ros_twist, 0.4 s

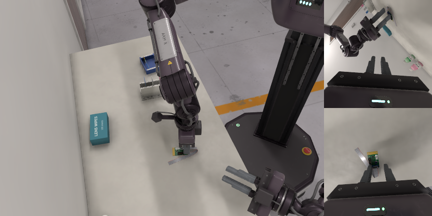R 484 -230 21, 0 1 -100, -88 -47 -1, 34. L 583 -59 145, -3 -100 0, 71 -3 -71, 16. Camera 945 2 850, -52 -36 -77, -49 87 -7

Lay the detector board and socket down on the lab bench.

right_twist: {linear: {x: -0.027, y: 0.000, z: 0.100}, angular: {x: 0.00, y: -0.25, z: 0.00}}
right_gripper: {position: 0.060}
left_twist: {linear: {x: 0.000, y: 0.000, z: 0.000}, angular: {x: 0.00, y: 0.00, z: 0.00}}
left_gripper: {position: 0.016}
